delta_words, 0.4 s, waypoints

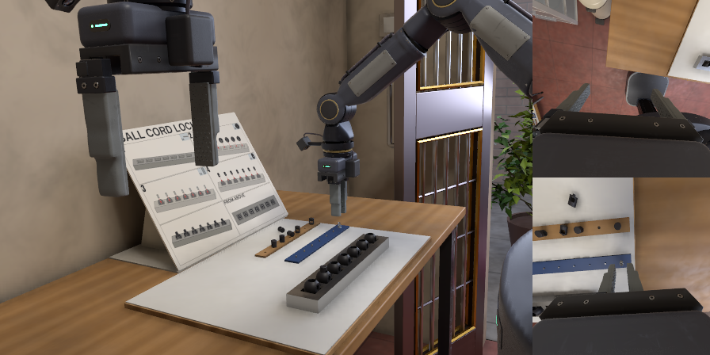R 146 311 1119, 0 100 0, 53 0 85, 19. L -86 71 418, 0 100 0, 45 0 89, 110. Camera 369, -1 20 98, 100 5 0

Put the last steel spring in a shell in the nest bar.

R right 1 down 23 L right 0
